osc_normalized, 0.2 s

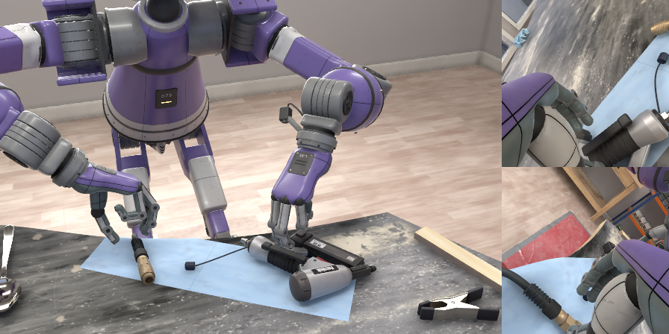R 505 -153 75, 23 11 -97, -12 99 8, 36, tips 15 21 124, 23 72 126, 7 72 125, -10 40 66. L 607 107 84, 8 6 -100, -62 79 0, 45, tips 15 -16 125, 24 -76 126, 6 -77 125, -10 -40 66. Camera 1309 -187 633, -83 26 -49, 31 95 -2

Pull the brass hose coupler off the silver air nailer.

[-0.087, -0.068, 0.177, 0.000, 0.000, 0.000, 0.25, 0.000, 0.000, 0.000, 0.000, 0.000, 0.000, 0.000, 0.000, 0.000, 0.000, 0.000, 0.000, -0.133, 0.004, 0.178, 0.000, 0.000, 0.000, 0.07, -0.004, -0.006, 0.000, 0.000, 0.000, 0.000, 0.000, 0.000, 0.000, 0.000, 0.000, 0.000]
